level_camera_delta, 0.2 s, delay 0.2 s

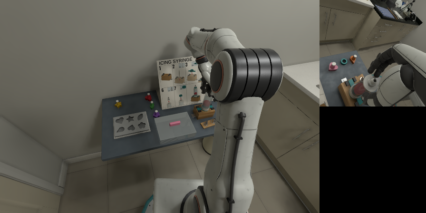R 271 543 549, 1 100 0, 74 0 -67, 54, tips 20 28 177, 34 104 178, 9 104 177, -14 58 92, -30 56 82. Base. Head 2 50. Camera 719, 0 76 65, 100 0 0

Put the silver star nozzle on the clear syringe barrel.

R502449489504496496499t500500500i500500500m500501500r500500502l500500503
